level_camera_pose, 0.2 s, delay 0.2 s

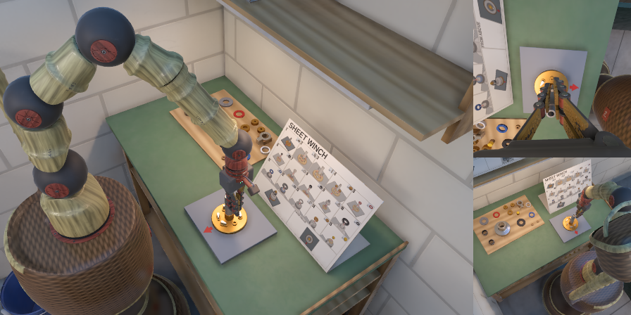R -2 970 714, -1 100 0, -78 0 -63, 6. Base. Camera 1104, 0 72 69, 100 0 0
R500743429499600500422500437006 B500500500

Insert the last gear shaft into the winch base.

R499756429500600501422500437000
